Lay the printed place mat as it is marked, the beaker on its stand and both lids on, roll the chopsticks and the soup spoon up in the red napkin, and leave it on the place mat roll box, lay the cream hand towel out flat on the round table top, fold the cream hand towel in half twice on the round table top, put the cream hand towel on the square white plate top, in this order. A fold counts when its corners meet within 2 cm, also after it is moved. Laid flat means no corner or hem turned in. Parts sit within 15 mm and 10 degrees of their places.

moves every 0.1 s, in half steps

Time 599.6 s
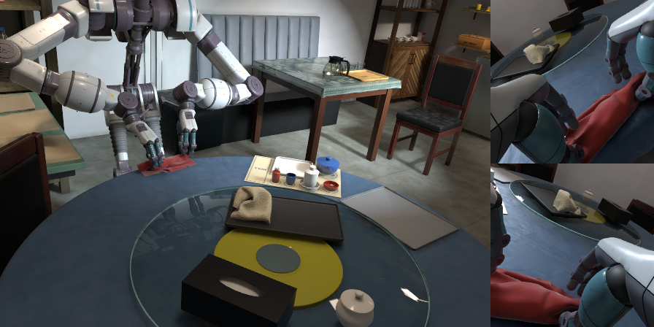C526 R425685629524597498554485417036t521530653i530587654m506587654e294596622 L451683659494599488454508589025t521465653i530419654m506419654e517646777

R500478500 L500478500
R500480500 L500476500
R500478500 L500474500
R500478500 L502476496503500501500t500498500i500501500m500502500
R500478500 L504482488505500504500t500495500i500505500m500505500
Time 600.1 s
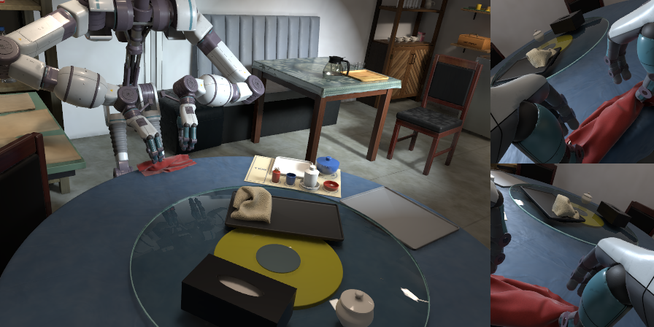C526 R425679629524597498554485417036t521530653i530587654m506587654e293593622 L451677659493599489454507589024t521464653i530420655m506420654e518645775

R501478497t500502500i500499500m500499500 L509486480506500506500
R500480493502500503500t500506500i500496500m500495500 L510488472510500508500t500499500i500501500m499500500
R502482489507498507500t500509500i500492500m500492500e505470490 L513490468513500508500t501493498i500504499m500502499
R507484481514498510500t500504500i500490500m500491500e513460484 L512490464513500508500t500501500i499500500m499500500
R510486475519498511500t500503500i500496500m500495500 L515492464513500508500t500497499i500503499m500502499
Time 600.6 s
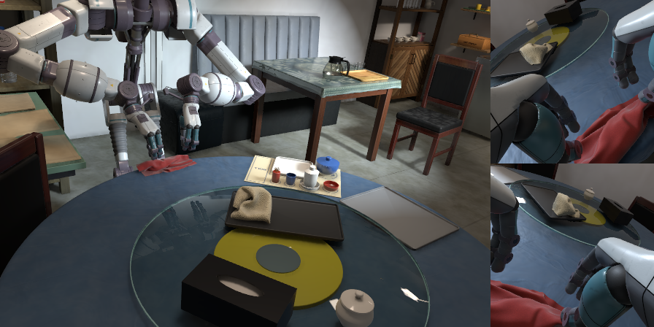C526 R426675627519598504555493417020t521537653i530578655m506578654e294588620 L454674652486599498454495589014t522459652i530425654m505424654e519643767

R509488470521496515500t500503500i500496500m500497500 L513494465514500510500t500493498i500505498m500503499e505486461
R511486469523496516500 L515492464512500511500t501489497i500507498m501504499
R511486469523496516500t500502500 L513492465511500510500t501492498
R510490475521496515500t501506498i500495498m500497499 L513494468511500510500
R506492480517498511500t500501500i500499500m500500501 L510494475509500506500t499510503i500493502m500497501
